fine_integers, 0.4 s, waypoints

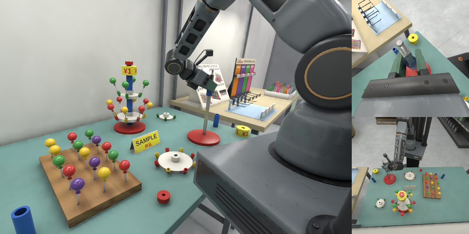R 512 -108 241, -14 -87 -47, -99 17 -1, 25. Base. Camera -72 400 365, 81 -49 -34, -49 -87 7
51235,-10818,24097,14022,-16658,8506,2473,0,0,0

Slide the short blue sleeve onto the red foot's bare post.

51245,-10765,10878,14049,-16680,8503,39,17,0,0
